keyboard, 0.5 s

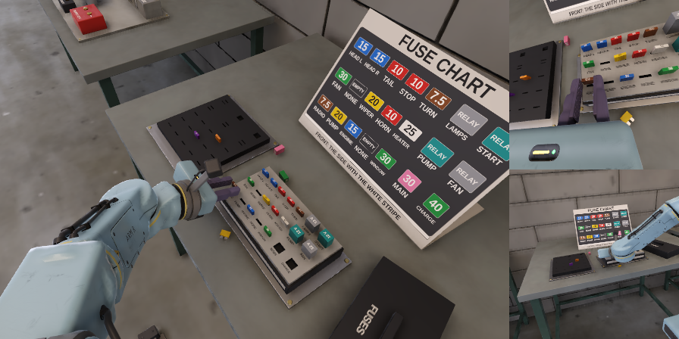R -36 516 368, 76 41 51, 56 1 -83, 18. Base. Camera 585, 1 78 63, 100 -2 0

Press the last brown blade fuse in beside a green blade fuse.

> f3 q1 l1 x8
